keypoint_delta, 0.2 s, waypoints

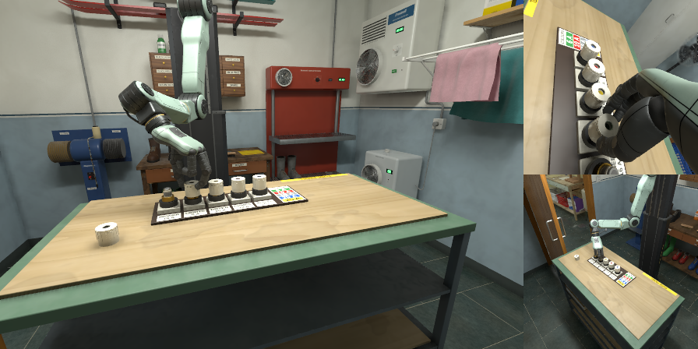R -206 207 672, 0 100 0, 97 0 -25, 36, tips 19 29 149, 31 84 150, 8 84 150, -13 48 79. Base. Camera 300, 0 27 96, 100 2 0

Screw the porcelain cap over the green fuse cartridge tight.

R501500500532500520466500482t503518496i499489498m500490497r500501492 B501500500
